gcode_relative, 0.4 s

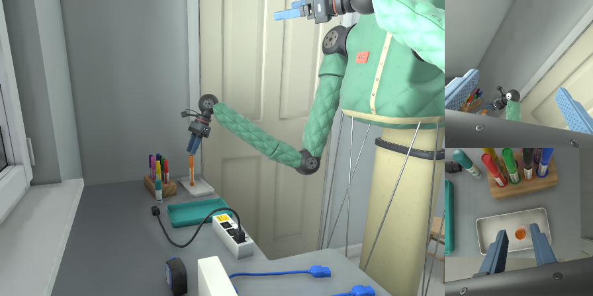R 751 -328 165, 40 5 -91, 13 -99 0, 32. L 579 78 659, 52 -85 -7, -78 -51 36, 110. Camera 1083 837 503, -36 -89 -26, -93 38 0

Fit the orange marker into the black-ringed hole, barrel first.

T1 G91 G1 X0.3 Y-0.3 Z-27.0
T2 G91 G1 X0.1 Y0.1 Z0.0
